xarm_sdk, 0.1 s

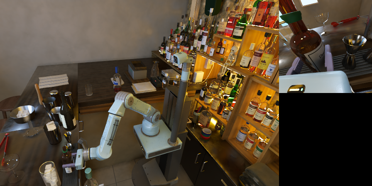R 694 279 1141, 99 -15 0, -15 -99 1, 51. Camera 548 964 1901, -31 -81 -50, -94 34 3
arm.set_servo_cartesian([694.3, 279.1, 1141.2, 100.7, -89.3, 70.6])
arm.set_gripper_position(607)

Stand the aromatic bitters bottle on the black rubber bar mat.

arm.set_gripper_position(775)
